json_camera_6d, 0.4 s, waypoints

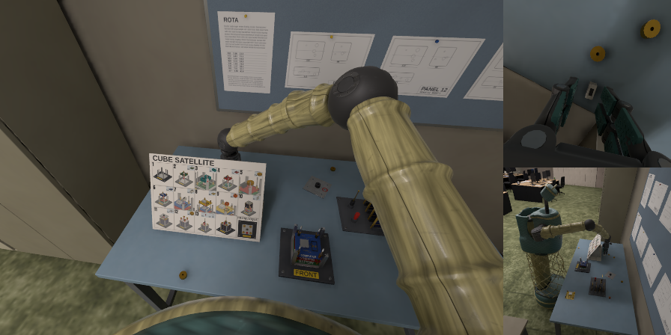R -84 67 939, 0 73 68, 99 -8 9, 40. Base. Camera 749, 0 -73 -68
{"arm": {"position": [-0.084, 0.067, 0.939], "rotation": [-0.124, -0.673, 0.729, 0.992, -0.082, 0.093], "gripper": 0.040}, "base": [0.000, 0.000, 0.000]}

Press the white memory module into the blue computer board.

{"arm": {"position": [-0.077, 0.073, 0.946], "rotation": [-0.118, -0.676, 0.728, 0.993, -0.076, 0.090], "gripper": 0.026}, "base": [0.000, 0.000, -0.001]}
